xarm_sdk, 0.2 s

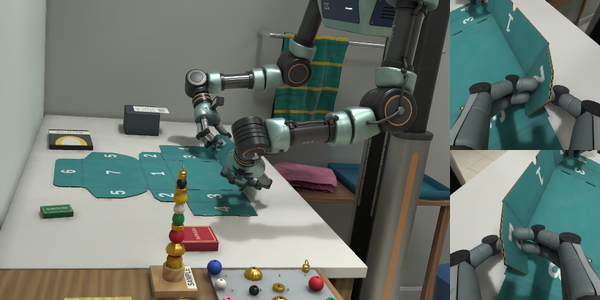R 369 -150 840, -20 73 -65, 87 44 22, 1, tips 0 -20 129, 12 -6 127, -12 2 131. L 371 144 838, -20 -73 -66, -87 44 -22, 2, tips 0 21 129, 12 7 126, -12 -1 131. Base. Camera 758 1385 1270, -25 -93 -27, -97 23 11
right.set_servo_cartesian([368.9, -149.7, 839.9, 161.3, -46.5, 130.4])
right.set_gripper_position(8)
right.move_thumb(0.0, -20.3, 128.9)
right.move_index(11.5, -6.1, 127.1)
right.move_middle(-11.5, 2.1, 130.8)
left.set_servo_cartesian([371.5, 144.0, 838.2, -161.7, -46.3, -130.2])
left.set_gripper_position(10)
left.move_thumb(0.0, 21.5, 128.7)
left.move_index(11.5, 6.7, 126.5)
left.move_middle(-11.5, -1.0, 130.8)
base.move(0.0, 0.0, 0.0)

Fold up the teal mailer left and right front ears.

right.set_servo_cartesian([368.2, -152.3, 834.7, 172.1, -50.2, 112.7])
right.set_gripper_position(0)
right.move_thumb(0.0, -12.6, 126.2)
right.move_index(11.5, -6.3, 126.9)
right.move_middle(-11.5, -13.0, 117.7)
left.set_servo_cartesian([371.2, 146.8, 834.1, -171.8, -50.3, -113.1])
left.set_gripper_position(0)
left.move_thumb(0.0, 15.7, 126.8)
left.move_index(11.5, 7.5, 126.4)
left.move_middle(-11.5, 12.6, 119.7)
